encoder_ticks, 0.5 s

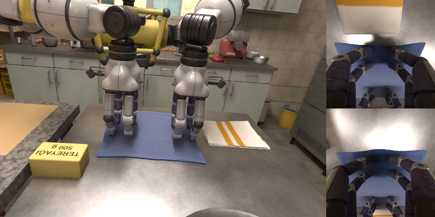R joints 102 18 -98 79 -78 88 74, 772 -86 26, 0 0 -100, -97 24 0, 55, tips 29 -40 234, 29 41 234, -29 40 234, -29 -41 234. L joints 116 12 -126 71 -54 73 31, 826 126 26, 0 0 -100, 97 -25 0, 55, tips 30 40 235, 29 -41 234, -29 -41 234, -29 40 234. Torso joints 537. Camera 1391 -133 388, -87 27 -42, 26 96 9
3211,2250,929,2946,1165,3045,2892,55,29,-40,234,29,41,234,-29,40,234,-29,-41,234,3370,2181,615,2852,1428,2883,2401,55,30,40,235,29,-41,234,-29,-41,234,-29,40,234,537

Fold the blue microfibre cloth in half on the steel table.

3209,2250,927,2946,1164,3043,2892,41,29,-32,234,29,33,234,-29,33,234,-29,-33,234,3368,2181,614,2851,1428,2881,2401,39,30,30,235,29,-33,234,-29,-33,234,-29,33,234,537
